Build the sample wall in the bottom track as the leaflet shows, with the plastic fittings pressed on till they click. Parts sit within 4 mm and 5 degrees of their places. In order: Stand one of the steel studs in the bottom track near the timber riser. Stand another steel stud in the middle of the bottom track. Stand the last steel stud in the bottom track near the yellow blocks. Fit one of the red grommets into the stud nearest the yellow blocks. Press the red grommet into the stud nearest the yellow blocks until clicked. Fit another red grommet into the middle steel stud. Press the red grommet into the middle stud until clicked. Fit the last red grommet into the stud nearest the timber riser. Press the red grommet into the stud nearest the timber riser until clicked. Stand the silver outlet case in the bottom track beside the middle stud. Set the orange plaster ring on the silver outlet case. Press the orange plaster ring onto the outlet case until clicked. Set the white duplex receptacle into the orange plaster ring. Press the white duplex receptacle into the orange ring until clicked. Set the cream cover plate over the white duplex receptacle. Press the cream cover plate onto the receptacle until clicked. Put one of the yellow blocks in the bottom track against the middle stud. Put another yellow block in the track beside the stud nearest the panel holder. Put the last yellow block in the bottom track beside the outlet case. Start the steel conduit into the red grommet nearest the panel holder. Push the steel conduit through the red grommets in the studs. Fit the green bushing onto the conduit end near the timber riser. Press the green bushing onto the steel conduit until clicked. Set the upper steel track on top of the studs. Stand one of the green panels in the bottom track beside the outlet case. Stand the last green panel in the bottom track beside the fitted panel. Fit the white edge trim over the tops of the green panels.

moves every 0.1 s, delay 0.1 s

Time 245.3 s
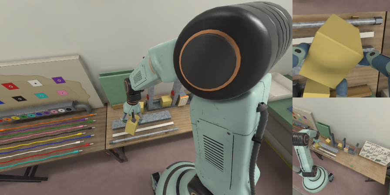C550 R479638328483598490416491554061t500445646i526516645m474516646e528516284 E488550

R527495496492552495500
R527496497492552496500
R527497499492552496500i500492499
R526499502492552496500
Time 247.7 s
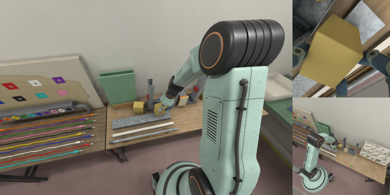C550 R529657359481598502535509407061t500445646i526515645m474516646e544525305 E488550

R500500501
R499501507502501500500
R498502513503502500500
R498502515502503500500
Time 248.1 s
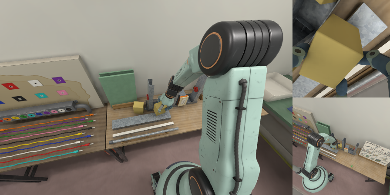C550 R529657361481598504534511407061t500445646i526515645m474516646e544526306 E488550

R498501513501504500500
R497500511500506500500
R496500511500509500500
R495500515500509500500
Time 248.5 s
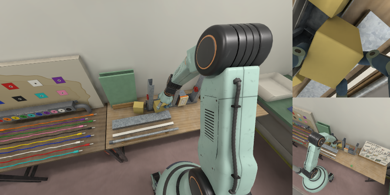C550 R528657366481598507527512404061t500445646i526515645m474516646e544528308 E488550

R494500519500507500500
R493501523500504500500
R493501525500503500500
R495505518
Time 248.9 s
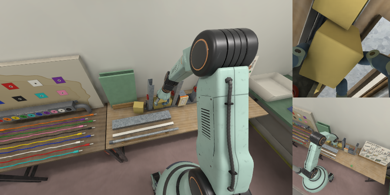C550 R525658375482598508518511402061t500445646i526515645m474516646e542531312 E488550

R498509509501501500500
R499513503
R499514501
R499516500
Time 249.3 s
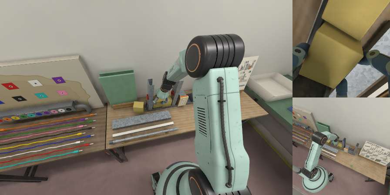C550 R524663379482598509517512402061t500445646i526515645m474516646e541536317 E488550

R499515500
R499510500
hold
hold
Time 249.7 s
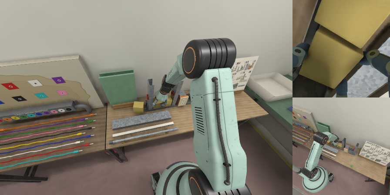C550 R524667379482598509517512402061t500445646i526515645m474516646e541538319 E488550

hold
Rt500510500i499496499m501496499
Rt500503500i500498500m500498500
Rt500499500i501500500m499500500
Rt500497500i503501500m497501500
Rt500495500i505502500m495502500
Rt500484499i527515500m472515500
Rt500486500i525514501m474514501
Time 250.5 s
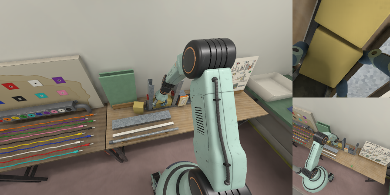C550 R524667379482598509517512402078t500437647i534520646m466520646e541538319 E488550

Rt500494500i519511500m481510500
Rt500504500
Rt500508500i502501500
R500498500t500509500
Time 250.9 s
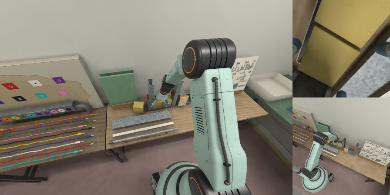C550 R524667379482598509517512402110t500432646i552530646m448530647e541538319 E488550

R500490500
R500481499t500503500
R501477494
R503478488
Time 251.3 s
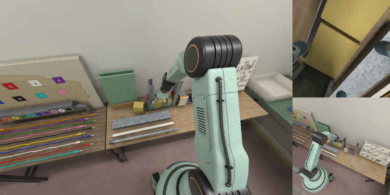C550 R524660378482598509517512402106t500439646i553531647m448530647e541534315 E488550

R504482484
R504488482
R502494488
hold
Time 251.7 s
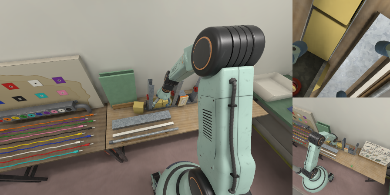C550 R525655372482598509517513402106t500439646i553531647m448530647e542529309 E488550

hold
hold
R503500487
R505500472m501499500
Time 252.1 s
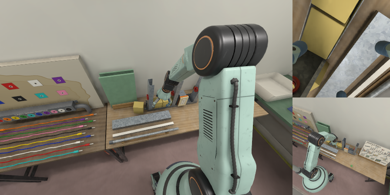C550 R525655371482598509517512402106t500439646i553531647m448530647e542528308 E488550

R503497457500498500500t500504500i495497500m505497500
R495493450501494500500t500503500i498499500m502499500
R475485458502486501500t500504500i495497500m505497500
R455478470504479501500t500500501i501500500m499501500
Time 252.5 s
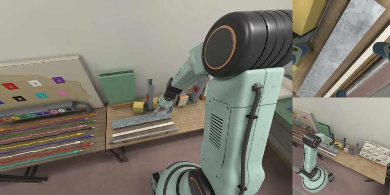C550 R521651351480598509527515405099t500442646i550529647m451529646e541519296 E488550

R445476478505474501500t500499500
R440475481506469501500t500499500
R439476484507465501500
R439478486508461500500
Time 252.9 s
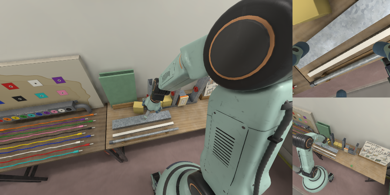C550 R500642343477597509560522423100t500442647i550529647m450529647e537515287 E488550

R442483491510457499500
R447488496510454498500
R457495504509453496500
R466501511509451494500
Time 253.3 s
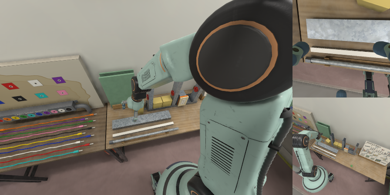C550 R476635340475597507594526478101t500442647i551529647m450529647e530515283 E488550

R479509519509452492500
R489514525508453491500
R499519531507453490500
R508523537506453488500
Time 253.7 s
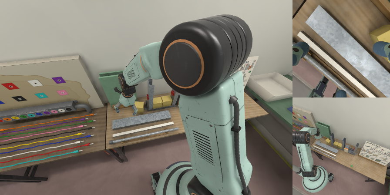C550 R469641351486599504582509557101t500442647i551529647m450529647e519524295 E488550

R515526542505454487500
R520528547503454486500
R522527546502459487500
R522523540501466489500
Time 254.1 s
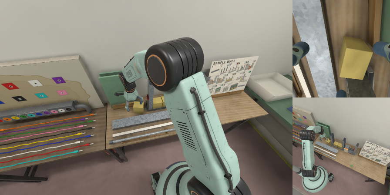C550 R477651368501600505536495593101t500442647i551529647m450529647e515534305 E488550

R517516529501476492500
R511510519501485495500
R505505509501493498500
hold
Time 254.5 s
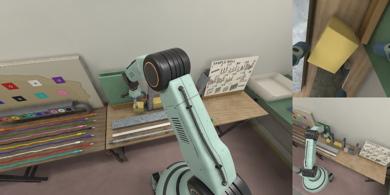C550 R483658379510599507504493600101t500442647i551529647m450529647e513544314 E488550

hold
hold
R500507500
R500514500500500499500
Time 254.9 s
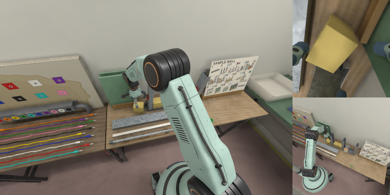C550 R483659379510599508503492600101t500442647i551529647m450529647e513544315 E488550

R500516500
R499514500
R500509500
R500506500
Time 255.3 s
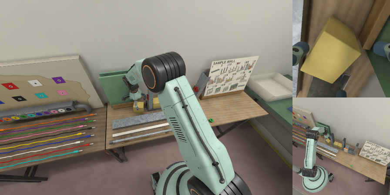C550 R483665379511599507503492600101t500442647i551529647m450529647e512547316 E488550

hold
hold
hold
R500501502t500506500i496498500m504497500
R500502503
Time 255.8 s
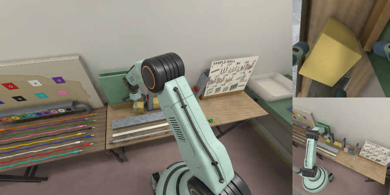C550 R483666379511599508503492600101t500442647i551529647m450529647e511548317 E488550

R500503502i496498500m504497500
R500503501i496498500m505497500
R500503501i496498500
R500503500t500496500i496498500m505498500
